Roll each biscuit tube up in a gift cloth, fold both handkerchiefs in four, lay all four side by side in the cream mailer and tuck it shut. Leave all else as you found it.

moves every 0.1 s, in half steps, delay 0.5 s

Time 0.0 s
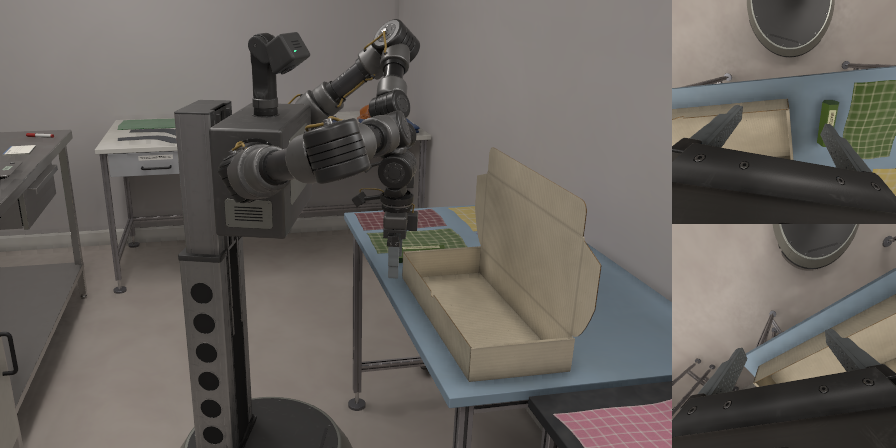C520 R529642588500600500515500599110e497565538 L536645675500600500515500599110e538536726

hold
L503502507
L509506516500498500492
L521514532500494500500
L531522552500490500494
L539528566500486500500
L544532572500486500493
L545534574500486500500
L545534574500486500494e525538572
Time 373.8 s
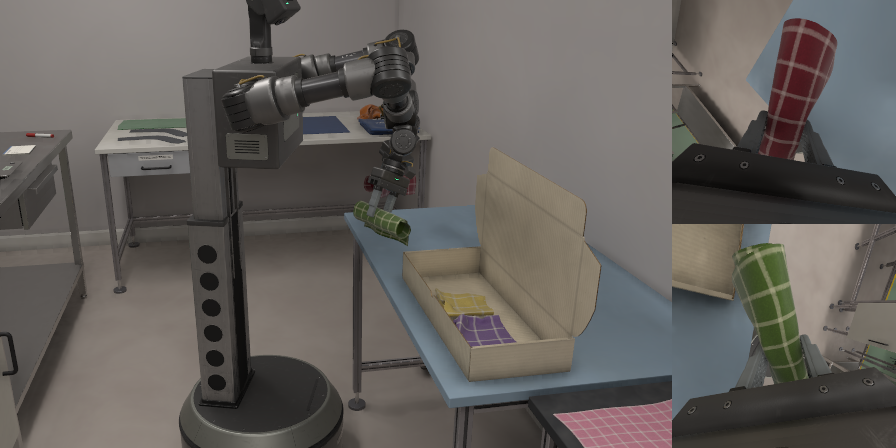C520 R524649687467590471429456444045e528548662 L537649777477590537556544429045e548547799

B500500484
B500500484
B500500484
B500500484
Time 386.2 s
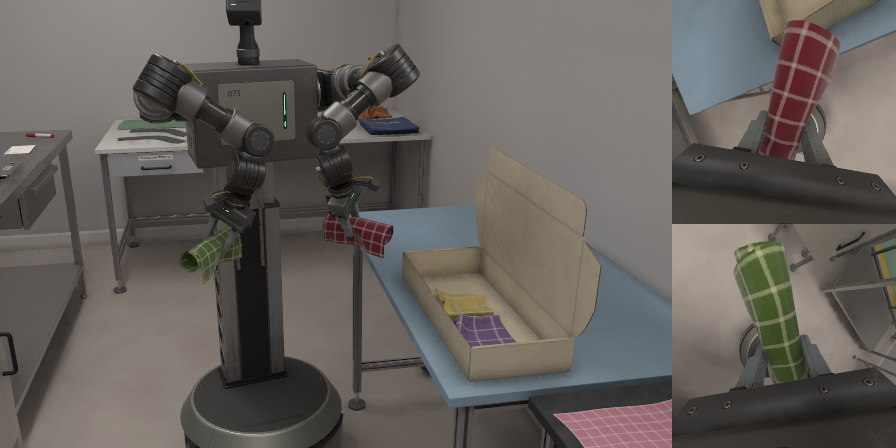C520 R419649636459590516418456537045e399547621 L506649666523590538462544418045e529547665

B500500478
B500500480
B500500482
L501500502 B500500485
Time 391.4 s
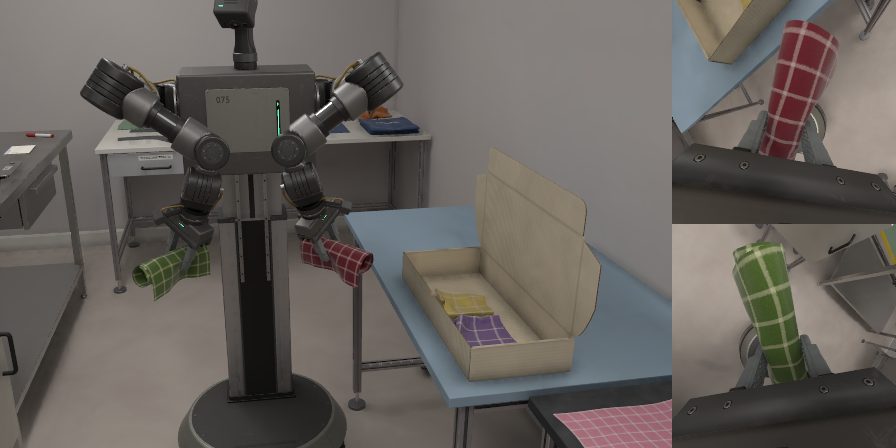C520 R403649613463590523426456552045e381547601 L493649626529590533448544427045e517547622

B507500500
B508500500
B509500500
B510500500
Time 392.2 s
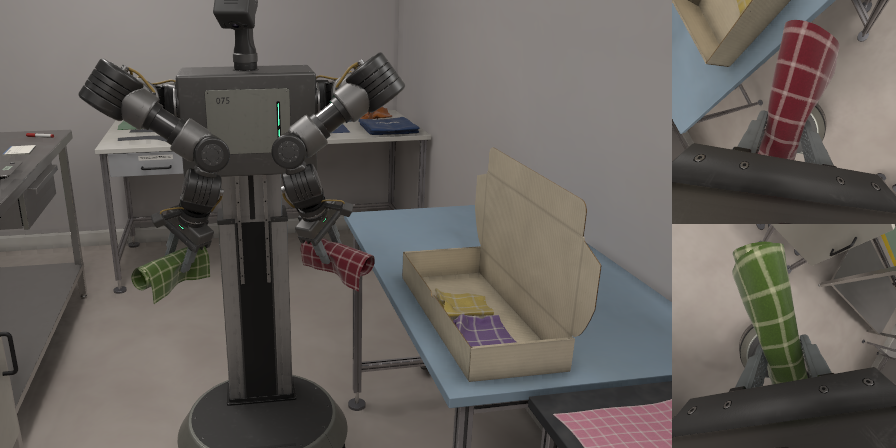C520 R404649609463590523426456552045e382547597 L494649622529590533448544427045e518547617

B509500500
B508500500
B507500500
B505500500
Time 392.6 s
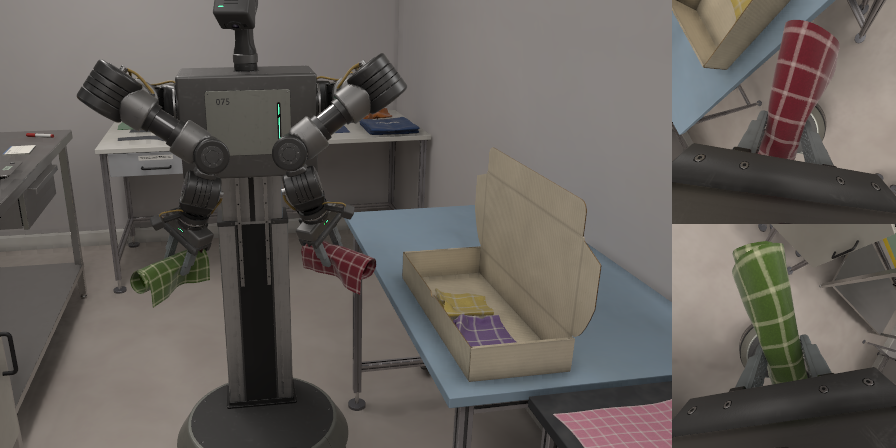C520 R405649604463590523426456552045e383548592 L495649617529590533448544427045e519547613

B504500500
hold
hold
B501500500
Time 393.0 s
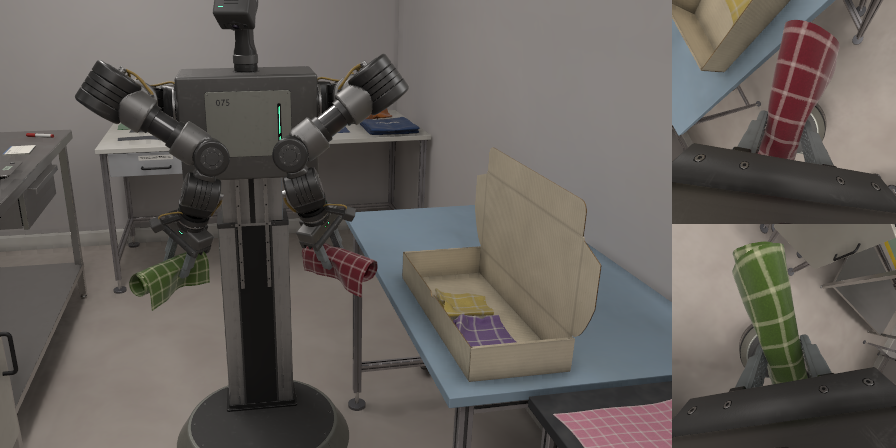C520 R405649601463590523426456552045e383547589 L495649614529590533448544427045e519547610

B503500500
B504500500
B505500500
B507500500
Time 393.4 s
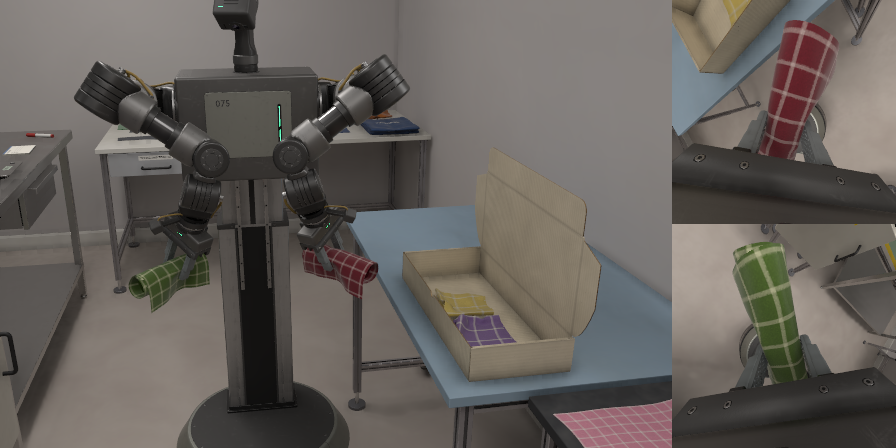C520 R405649599463590523426456552045e383547588 L496649612529590533448544427045e520547608

B508500500
B509500500
B509500500
B510500500
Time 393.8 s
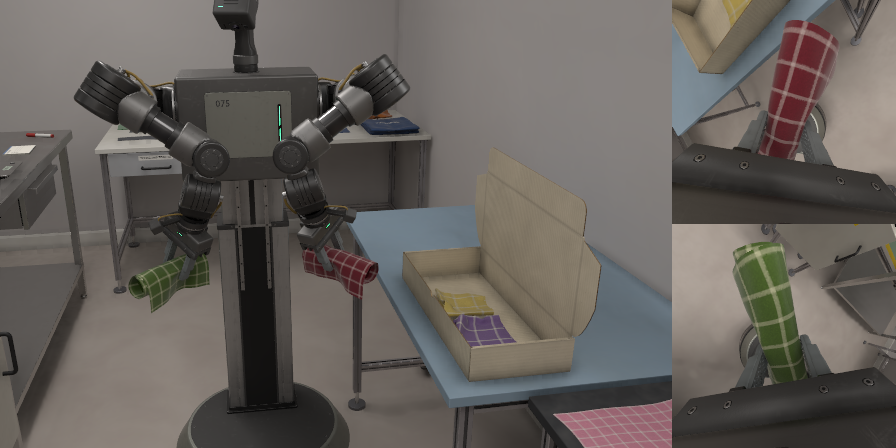C520 R406649598463590523426456552045e383547587 L496649611529590533448544427045e520547607

B510500500
B510500500
B510500500
B509500500
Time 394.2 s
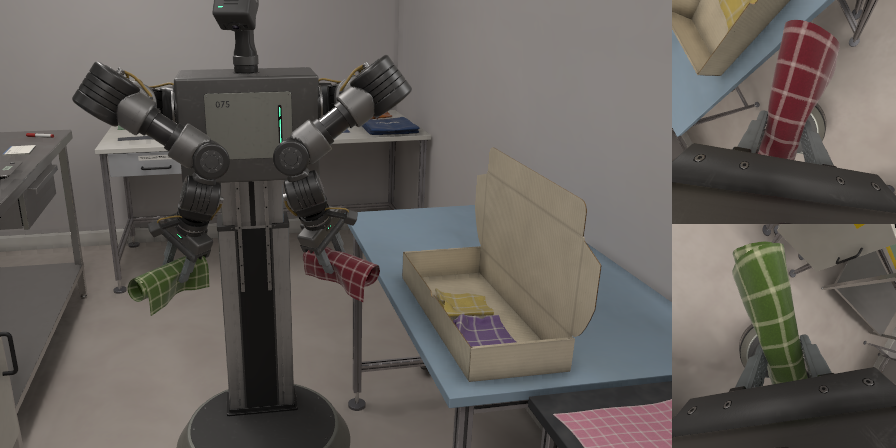C520 R406649595463590523426456552045e384547583 L496649608529590533448544427045e520547604

B508500500
B507500500
B506500500
B505500500
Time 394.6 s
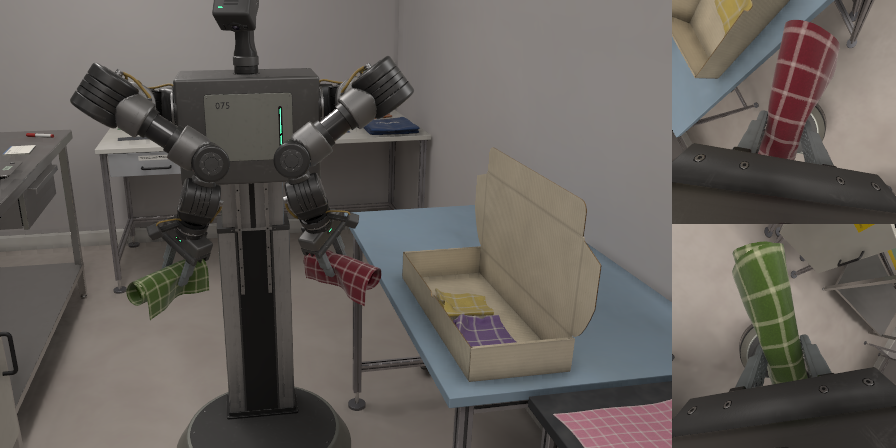C520 R407649590463590523426456552045e385547578 L497649603529590533448544427045e521547598

B503500500
hold
B501500500
B502500500
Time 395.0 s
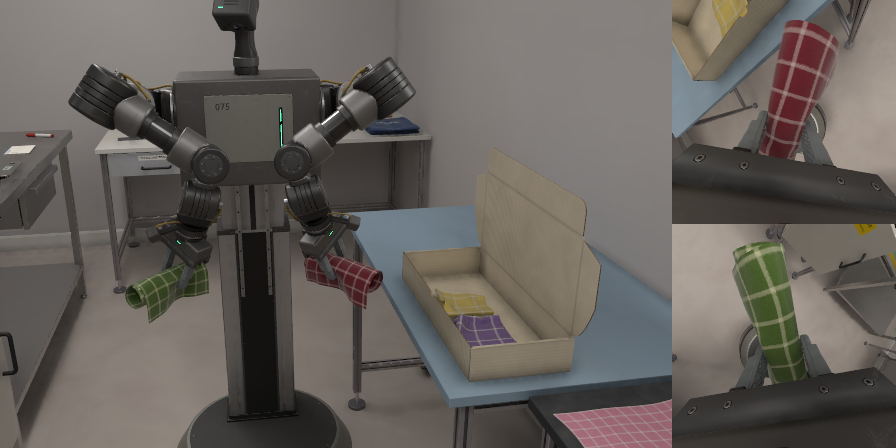C520 R407649587463590523426456552045e385547575 L497649600529590533448544427045e521547596

B503500500
B505500500
B506500500
B507500500
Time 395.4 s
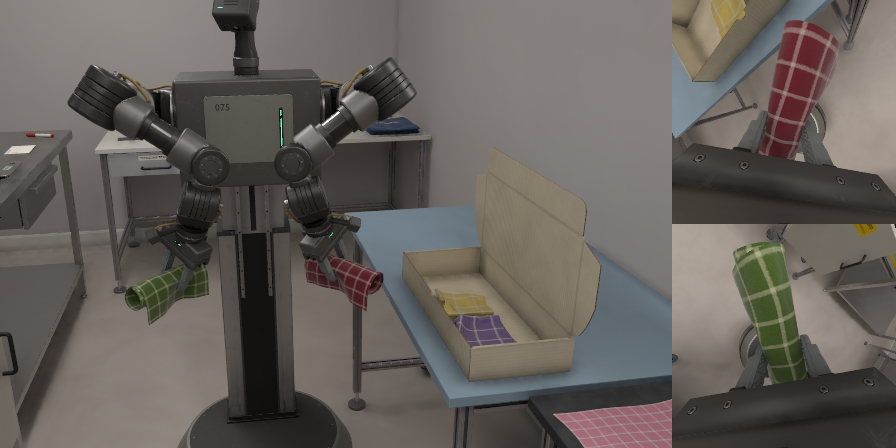C520 R408649585463590523426456552045e385548574 L498649598529590533448544427045e522547594

B508500500
B510500500
B510500500
B510500500
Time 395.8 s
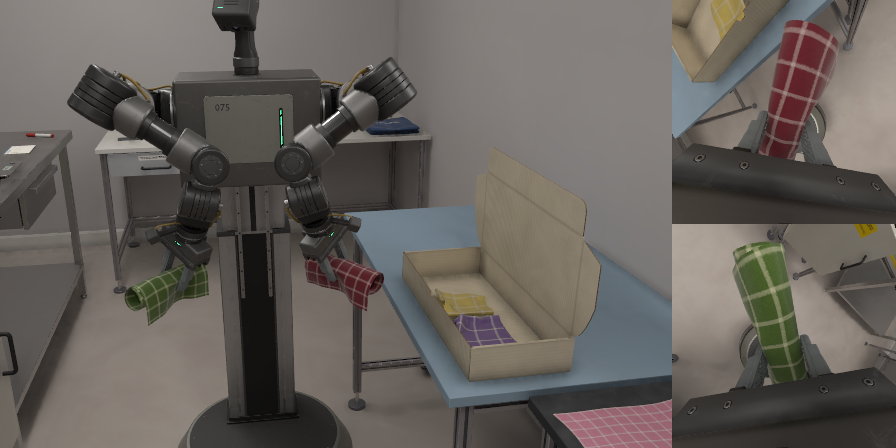C520 R408649584463590523426456552045e386547572 L498649597529590533448544427045e522547592

B510500500
B510500500
B510500500
B509500500
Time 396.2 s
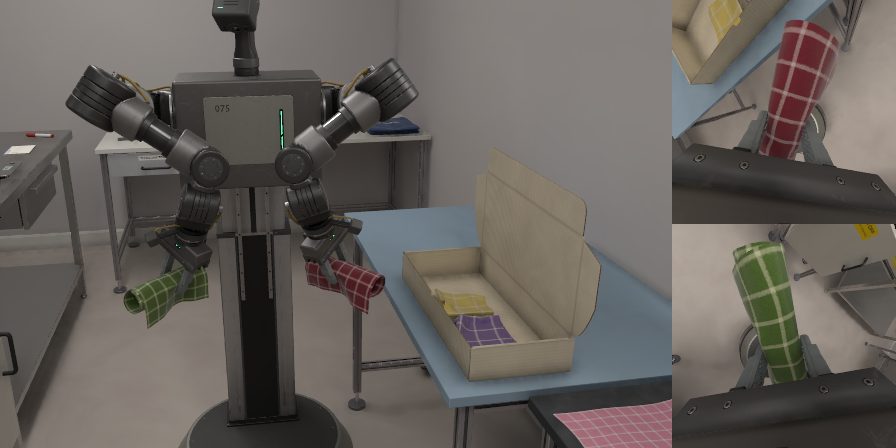C520 R408649580463590523426456552045e386547568 L498649593529590533448544427045e522547588

B507500500
B506500500
B505500500
B504500500
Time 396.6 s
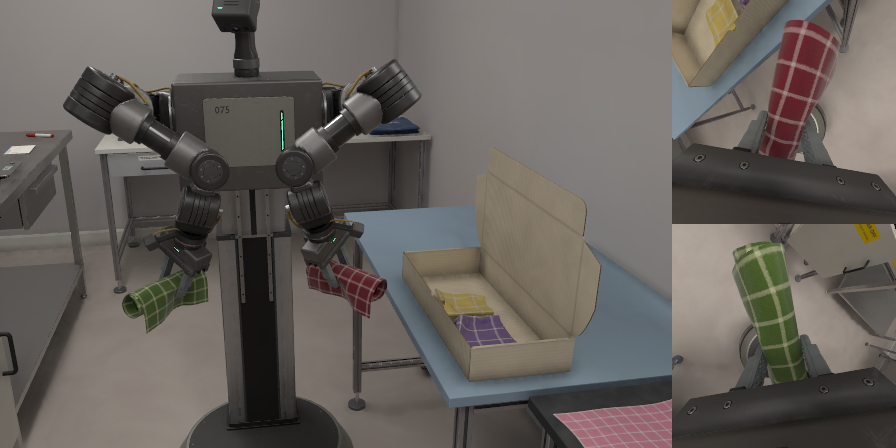C520 R409649576463590523426456552045e387547565 L499649589529590533448544427045e523547585

B503500500
hold
B501500500
B502500500
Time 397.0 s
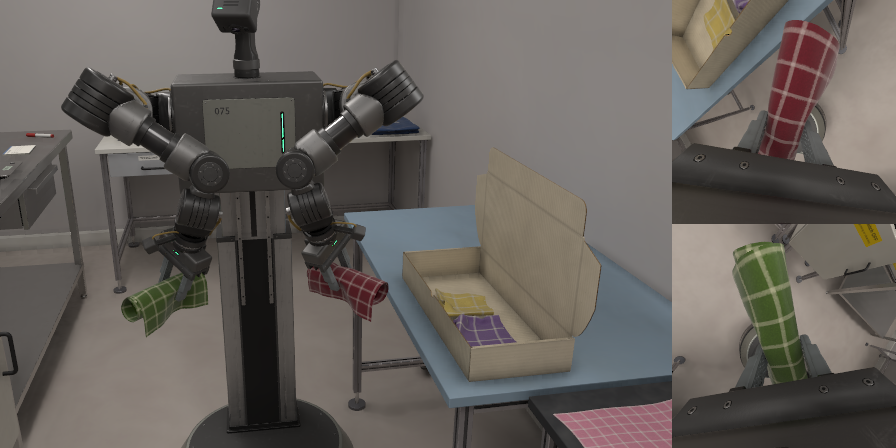C520 R409649573463590523426456552045e387548561 L499649586529590533448544427045e524547582

B504500500
B506500500
B507500500
B508500500
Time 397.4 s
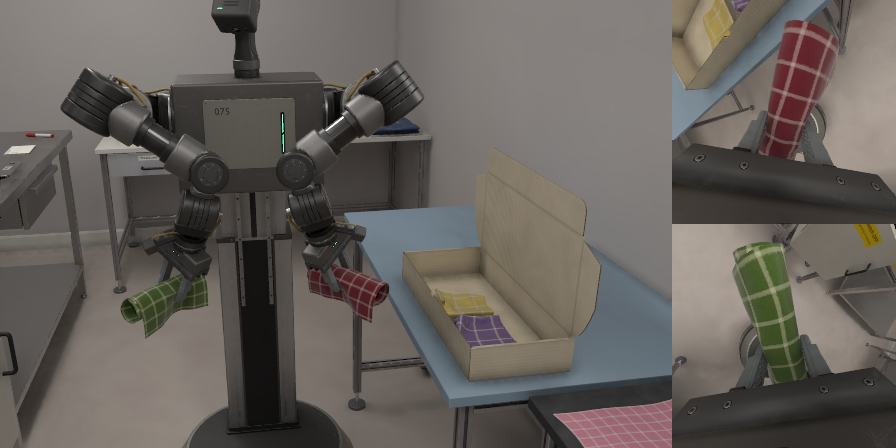C520 R410649571463590523426456552045e387547560 L500649584529590533448544427045e524547580

B509500500
B509500500
B510500500
B510500500
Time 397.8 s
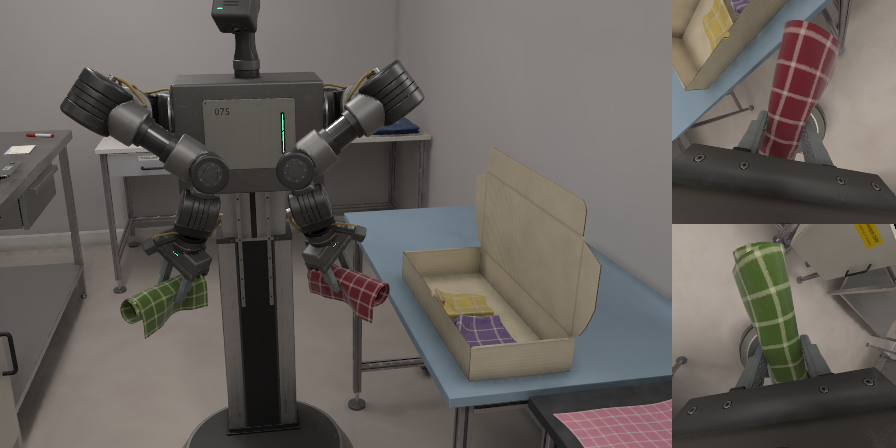C520 R410649570463590523426456552045e388547558 L500649583529590533448544427045e524547579

B510500500
B510500500
B509500500
B508500500
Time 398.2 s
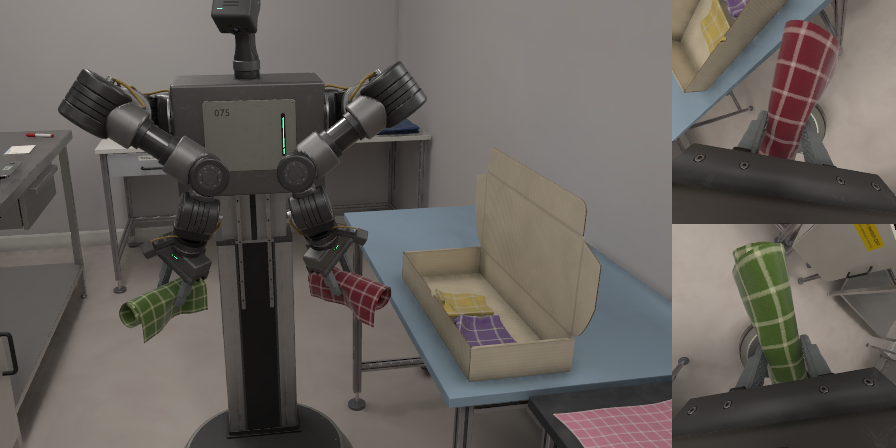C520 R410649566463590523426456552045e388547555 L500649579529590533448544427045e525547575

B507500500
B506500500
B505500500
hold
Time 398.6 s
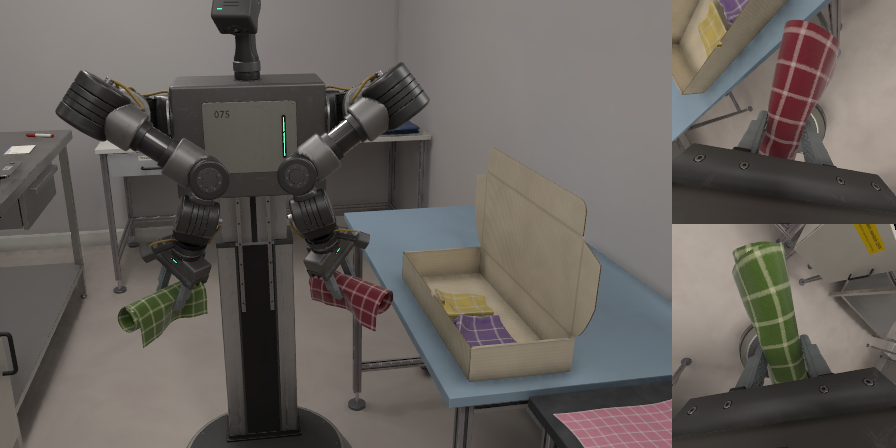C520 R411649562463590523426456552045e389547550 L501649575529590533448544427045e525547571

hold
B501500500
B502500500
B503500500
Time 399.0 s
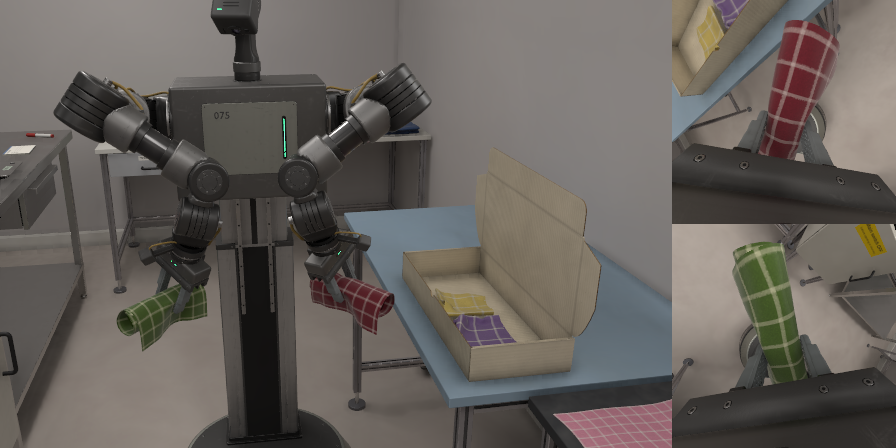C520 R412649559463590523426456552045e389547547 L502649572529590533448544427045e526547568

B505500500
B507500500
B508500500
B508500500
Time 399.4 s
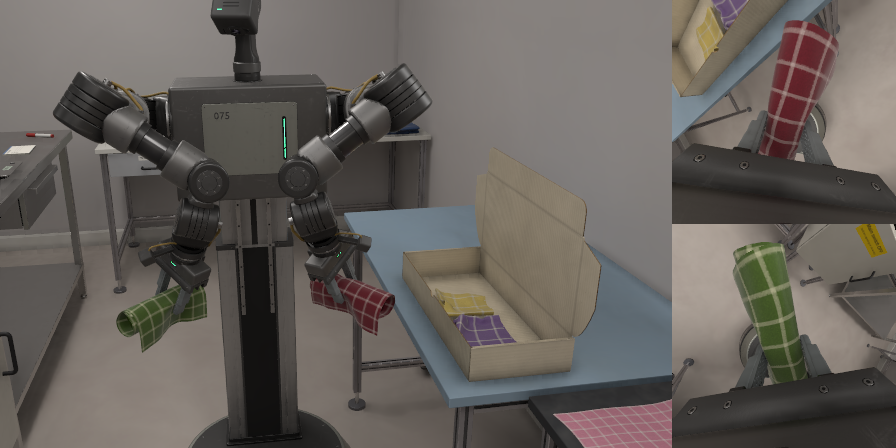C520 R412649558463590523426456552045e390547546 L502649571529590533448544427045e526547566

B509500500
B510500500
B510500500
B510500500
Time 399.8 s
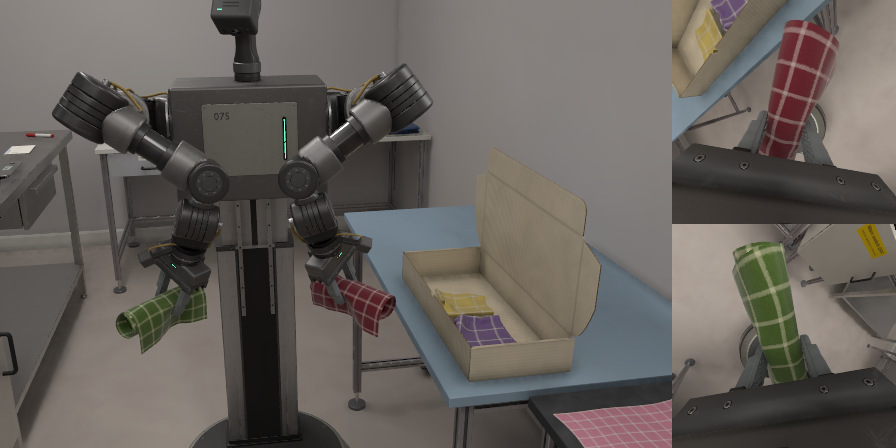C520 R412649556463590523426456552045e390547544 L502649569529590533448544427045e526547565

B510500500
B509500500
B508500500
B508500500
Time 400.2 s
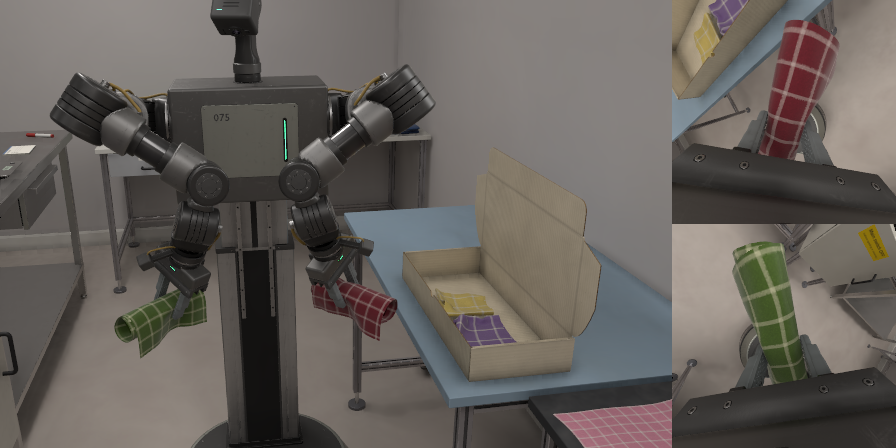C520 R413649552463590523426456552045e390547540 L503649565529590533448544427045e527547561

B507500500
B505500500
B504500500
hold
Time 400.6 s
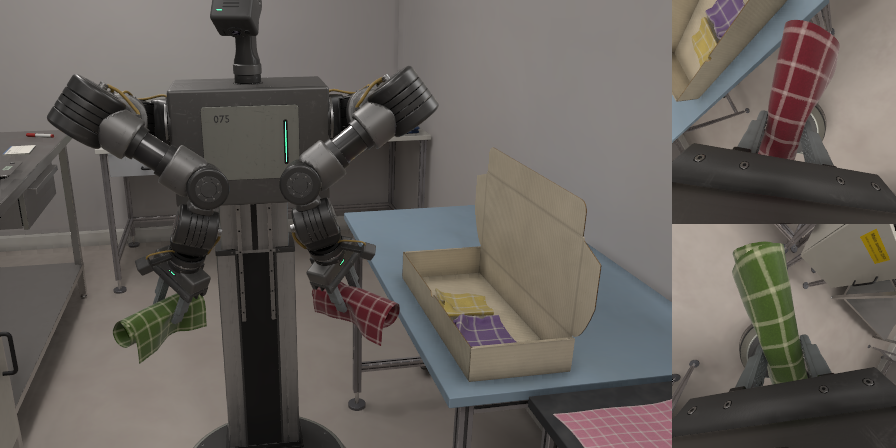C520 R413649548463590523426456552045e391547536 L503649561529590533448544427045e527547557

hold
B501500500
B503500500
B504500500
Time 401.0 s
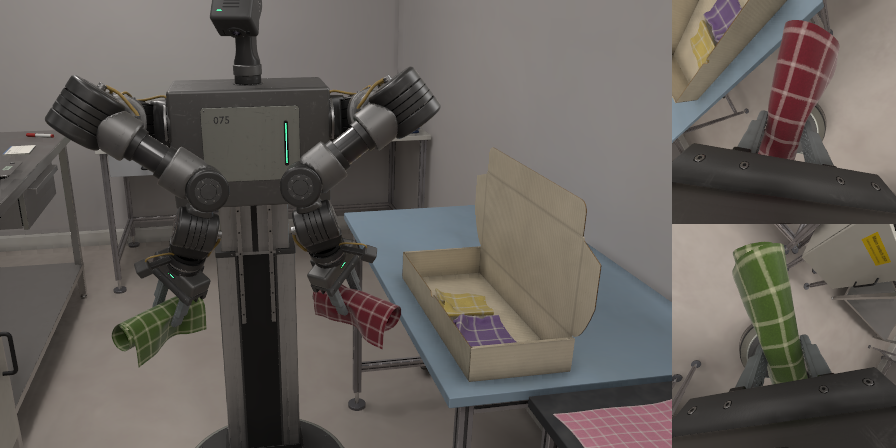C520 R414649545463590523426456552045e391547533 L504649558529590533448544427045e528547554

B505500500
B507500500
B508500500
B509500500
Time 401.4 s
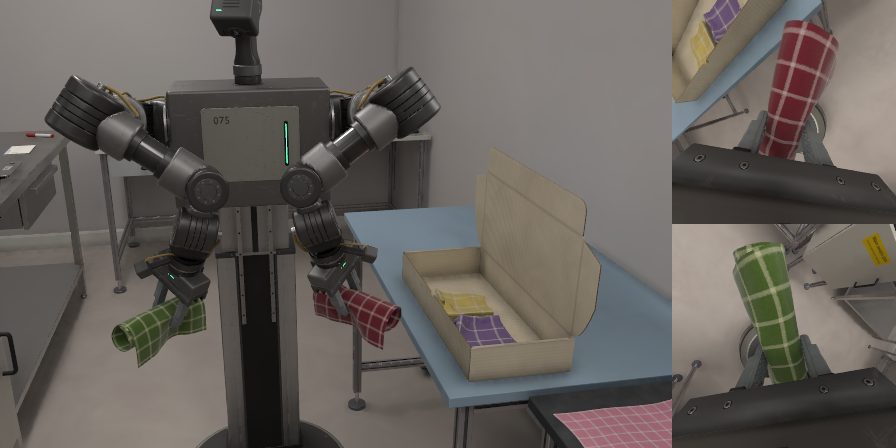C520 R414649544463590523426456552045e392547532 L504649557529590533448544427045e528547552

B510500500
B510500500
B510500500
B510500500
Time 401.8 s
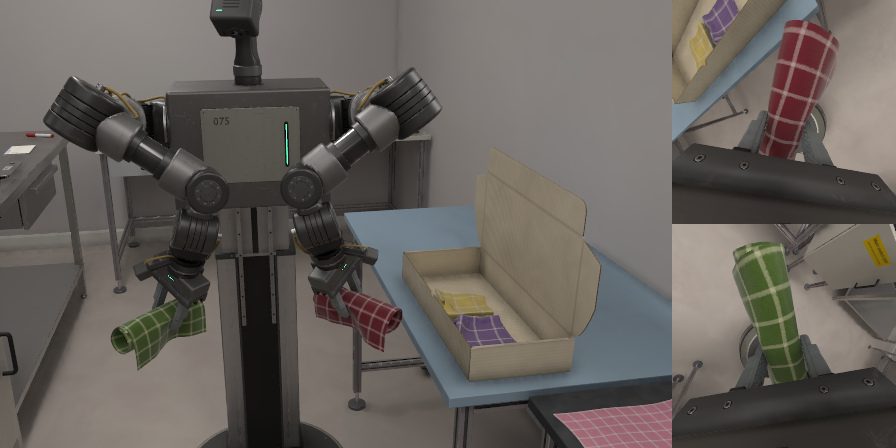C520 R414649541463590523426456552045e392547529 L504649554529590533448544427045e528547550

B510500500
B509500500
B508500500
B507500500
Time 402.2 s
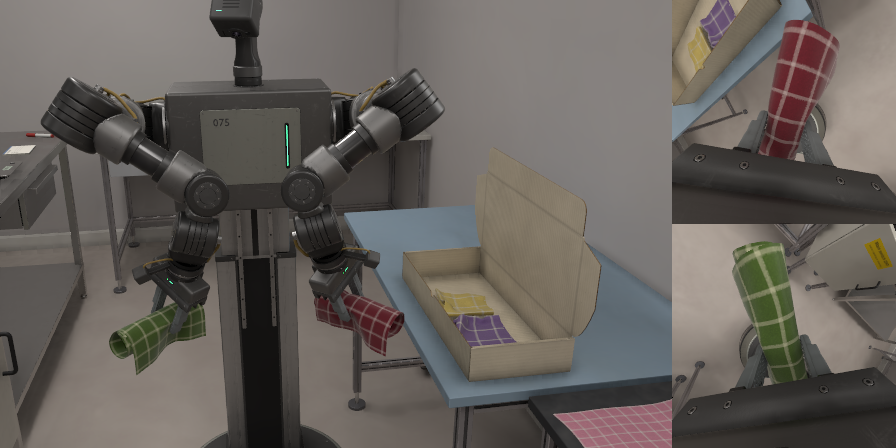C520 R415649538463590523426456552045e393547526 L505649551529590533448544427045e529547546

B506500500
B505500500
hold
hold
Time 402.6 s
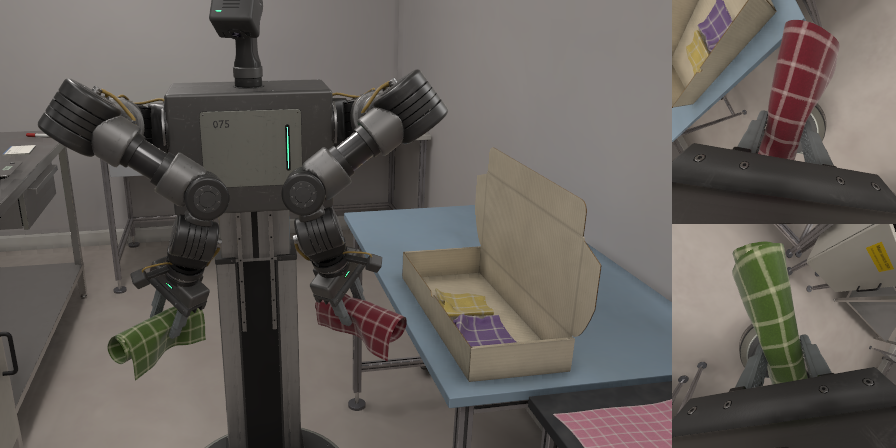C520 R415649533463590523426456552045e393547522 L505649546529590533448544427045e529547542

B501500500
B502500500
B504500500
B505500500
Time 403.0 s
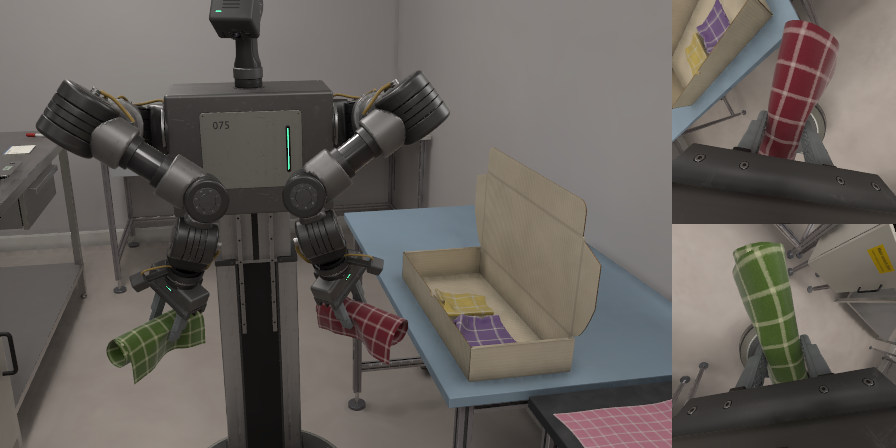C520 R416649530463590523426456552045e394547519 L506649543529590533448544427045e530547539

B507500500
B508500500
B509500500
B511500500
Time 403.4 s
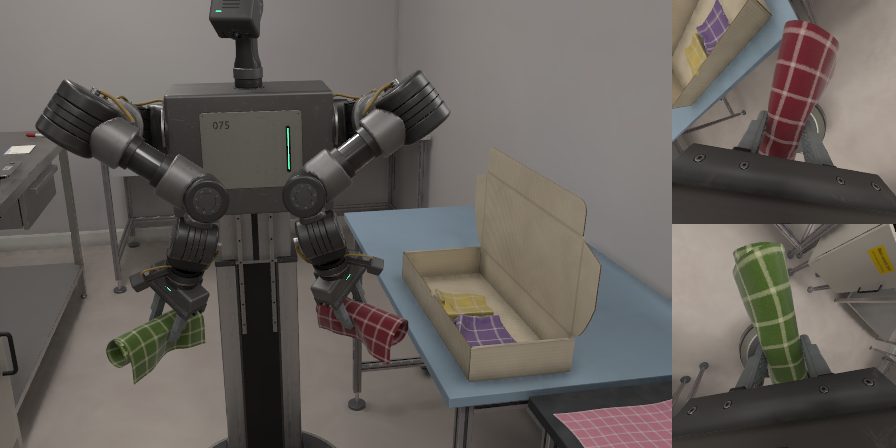C520 R416649530463590523426456552045e394547519 L506649543529590533448544427045e530547539

B512500500
B513500500
B514500500
B515500500
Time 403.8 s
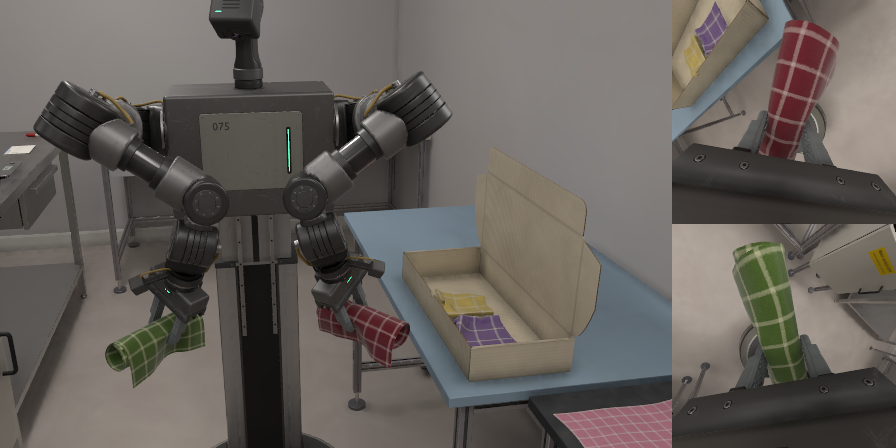C520 R416649527463590523426456552045e394547516 L506649540529590533448544427045e530547536

B516500500
B516500500
B516500500
B517500500
